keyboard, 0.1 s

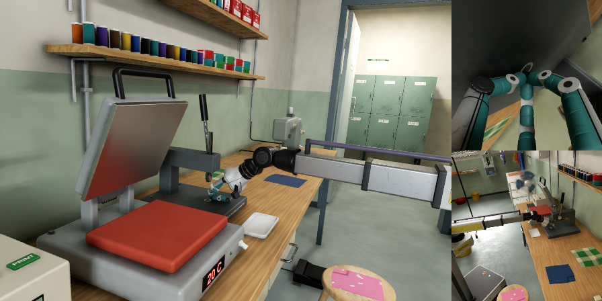R -23 377 1038, -67 67 31, -61 -74 28, 1, tips 0 -9 145, 9 5 144, -6 4 145. Camera 435, 1 20 98, 100 -5 0

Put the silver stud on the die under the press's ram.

> a2 w1 x1
